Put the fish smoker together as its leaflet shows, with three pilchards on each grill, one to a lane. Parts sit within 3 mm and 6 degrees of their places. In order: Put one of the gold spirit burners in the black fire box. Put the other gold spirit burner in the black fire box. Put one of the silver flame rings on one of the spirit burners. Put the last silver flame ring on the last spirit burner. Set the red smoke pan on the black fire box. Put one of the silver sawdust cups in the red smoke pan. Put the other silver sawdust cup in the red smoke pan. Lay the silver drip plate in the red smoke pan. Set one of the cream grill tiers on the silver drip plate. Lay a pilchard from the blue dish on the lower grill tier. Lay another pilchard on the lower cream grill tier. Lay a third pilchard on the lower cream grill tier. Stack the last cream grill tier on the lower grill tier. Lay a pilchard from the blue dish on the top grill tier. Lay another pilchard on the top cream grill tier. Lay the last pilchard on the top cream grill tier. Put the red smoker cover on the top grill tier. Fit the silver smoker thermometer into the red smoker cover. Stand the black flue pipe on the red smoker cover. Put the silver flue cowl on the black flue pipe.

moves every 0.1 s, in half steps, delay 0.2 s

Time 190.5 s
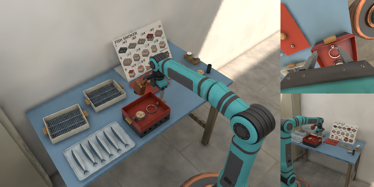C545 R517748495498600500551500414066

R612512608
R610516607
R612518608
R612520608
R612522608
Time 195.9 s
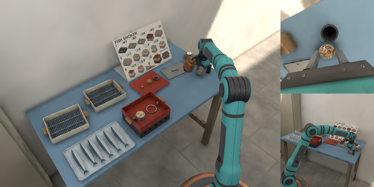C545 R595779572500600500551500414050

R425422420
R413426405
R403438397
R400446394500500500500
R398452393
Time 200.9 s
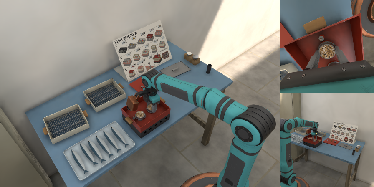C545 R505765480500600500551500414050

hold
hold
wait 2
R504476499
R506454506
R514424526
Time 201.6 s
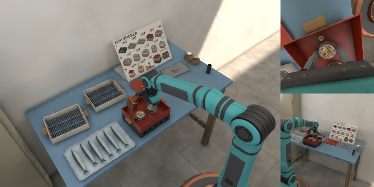C545 R505765480500600500551500414061

R524410551
R539416582
R551432607
R559456625
R562474635500500500469
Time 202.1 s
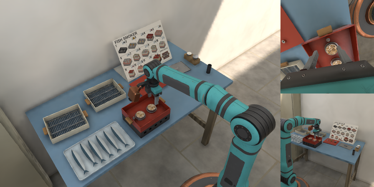C545 R509752487500600500551500414061

R563486637
R565496638
R565502638
R565510640
R565514640
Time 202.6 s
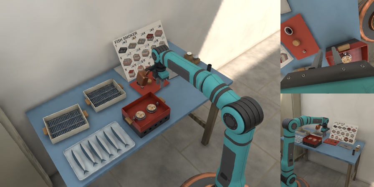C545 R520748512499600499551500414030

R565518640
R563522637
R563526637
R564530635
R564532635
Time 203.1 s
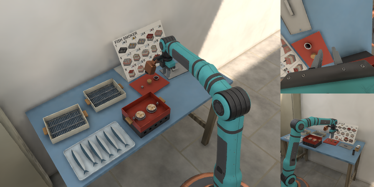C545 R532751539499600499551500414030

R562536635
R561540632
R559546627
R555550619
R548552602
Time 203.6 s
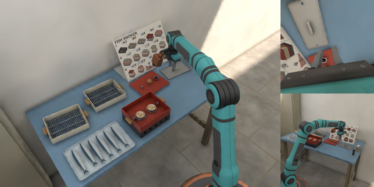C545 R543757562500600499551500414030

R539550582
R527542556
R514530533
R507518515
hold
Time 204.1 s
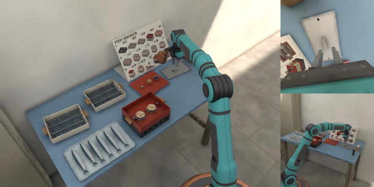C545 R552767582500600499551500414030

hold
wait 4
R498496495
hold
hold
hold
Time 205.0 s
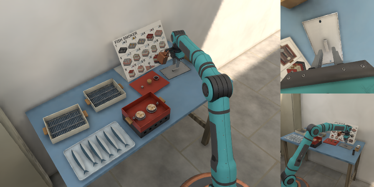C545 R552769583500600500551500414030

hold
R499510502
R501526504
R502548507
R502560507
R501556504
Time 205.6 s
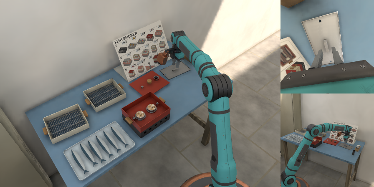C545 R552771583500600500551500414030

R500542500
hold
R501510498
hold
R500498500502500501470
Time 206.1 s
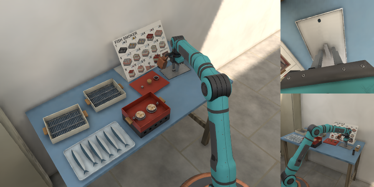C545 R552780584500600500551500414030

hold
R499496497
hold
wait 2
R498476493
R494454487500498500500
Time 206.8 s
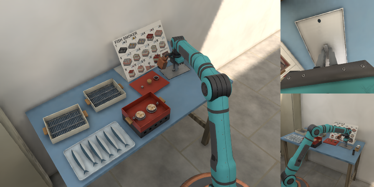C545 R552781584500600500551500414012

R484424467
R472404441500496500500
R458398415
R449404395500496500500
R442418384500496500500
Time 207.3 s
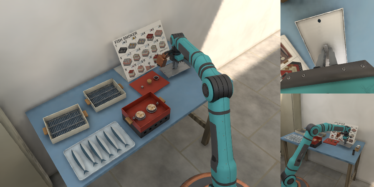C545 R550771579499600500552501414012

R440430377500496500500
R438440371500496500500
R437446367500496500500
R436452365
R436456365498496499500
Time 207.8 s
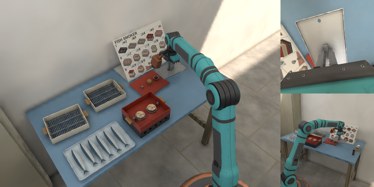C545 R540758560500600501554501416012

R434460364497496501500
R434464364499494502500
R434468364
R435472362500496500500
R433474361500496500500
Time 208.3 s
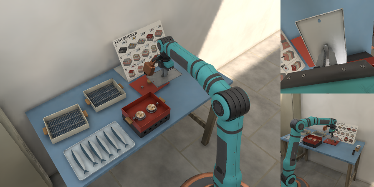C545 R527750533500600501556501417012

R433478361
R433482361499496502500
R435488360497496501500
R435492360497494501500
R435498362
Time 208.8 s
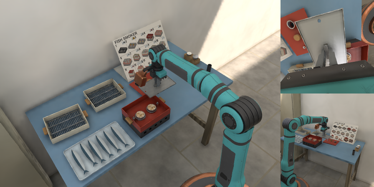C545 R514746507500600501558501419012

R436508365
R440516372499496502500
R447528392
R459534413499496502500
R473534444
